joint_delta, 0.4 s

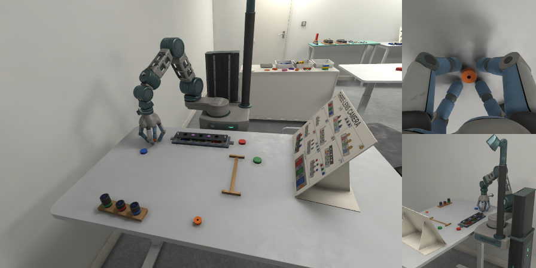R joints 96 -74 20 113 0 47 -127, 372 -305 18, 0 0 -100, -25 97 0, 39, tips 0 -29 158, 29 0 157, 0 29 157, -28 0 157. Torso joints 580. Base. Camera 1165 189 568, -82 -23 -52, -23 97 -7

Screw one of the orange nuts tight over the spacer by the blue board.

R500500500500500500500476t500512496i483500494m500483494r517500494 B500500500
